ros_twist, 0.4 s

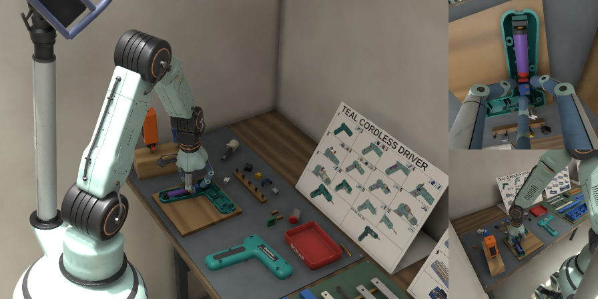R 333 192 37, 8 1 -100, 70 71 6, 31, tips 0 -22 146, 23 8 147, -20 12 147. Base. Camera -339 -1124 1263, 41 69 -59, 86 -51 0

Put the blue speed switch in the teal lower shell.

twist: {linear: {x: 0.010, y: -0.028, z: 0.048}, angular: {x: 0.02, y: 0.02, z: -0.26}}
gripper: {position: 0.028}
thumb: {thumb_x: 0.000, thumb_y: 0.000, thumb_z: 0.000}
index: {index_x: -0.016, index_y: -0.001, index_z: -0.004}
middle: {middle_x: 0.000, middle_y: 0.000, middle_z: 0.000}
cmd_vel: {linear: {x: 0.000, y: 0.000}, angular: {z: 0.000}}
